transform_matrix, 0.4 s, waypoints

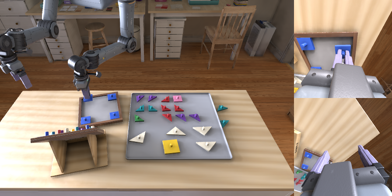R 581 -50 209, 0 0 -100, -16 -99 0, 94. L 414 178 71, 0 0 -100, -88 -47 0, 12. Camera 952 838 788, -64 -34 -69, -45 89 -1
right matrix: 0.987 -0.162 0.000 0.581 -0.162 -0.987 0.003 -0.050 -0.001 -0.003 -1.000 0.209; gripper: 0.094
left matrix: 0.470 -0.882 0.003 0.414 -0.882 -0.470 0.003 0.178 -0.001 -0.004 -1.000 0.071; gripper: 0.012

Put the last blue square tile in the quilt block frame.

right matrix: 0.987 -0.162 0.000 0.581 -0.162 -0.987 0.004 -0.050 -0.001 -0.004 -1.000 0.209
left matrix: 0.478 -0.878 0.003 0.417 -0.878 -0.478 0.003 0.159 -0.001 -0.004 -1.000 0.070; gripper: 0.000
